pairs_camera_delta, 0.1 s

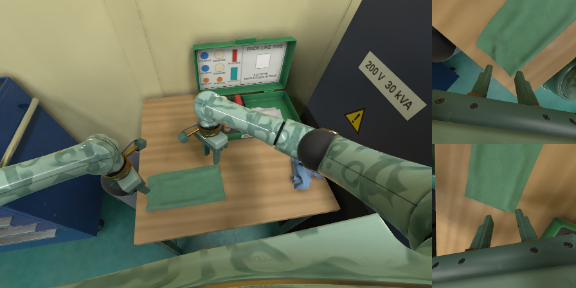R -15 42 673, 2 69 73, -67 -53 53, 40. L -233 129 618, 15 51 85, 66 58 -47, 40. Base. Head -11 56. Camera 687, 0 -56 -83

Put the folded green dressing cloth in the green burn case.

R: position x=-4 y=-4 z=-3 rotation rx=+0.5 ry=-2.9 rz=-3.5 | L: position x=+2 y=+4 z=-8 rotation rx=+1.0 ry=-2.8 rz=-4.2 | base forward=+0 left=+0 turn_left=+0.0 | head pan=+0.1 tilt=+0.0
